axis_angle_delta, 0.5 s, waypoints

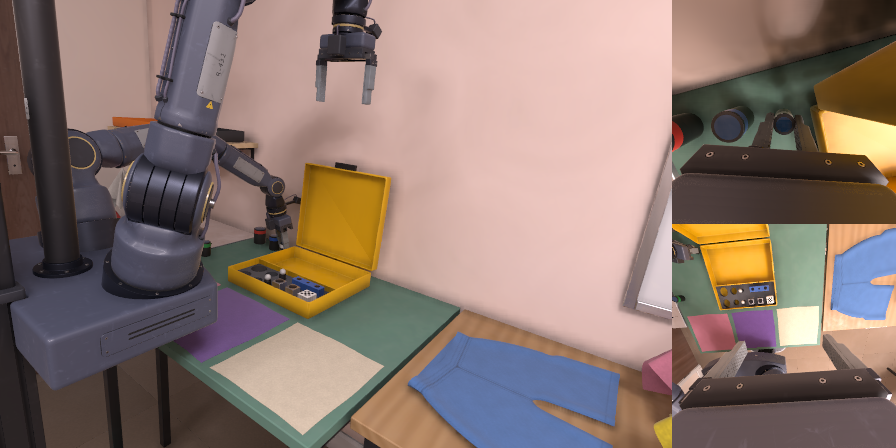R 434 -250 537, 0 0 -100, 0 -100 0, 110. L 700 153 38, 23 -8 -97, -34 -94 0, 28. Base. Camera -272 -771 502, 78 57 -27, 60 -79 8

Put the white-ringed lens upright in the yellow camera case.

right position: 0.0 0.0 0.0
left position: -3.1 0.2 6.8; rotation: -0.06 -0.13 0.99 0.5; gripper: 2.3
base: 0.0 0.0 0.0
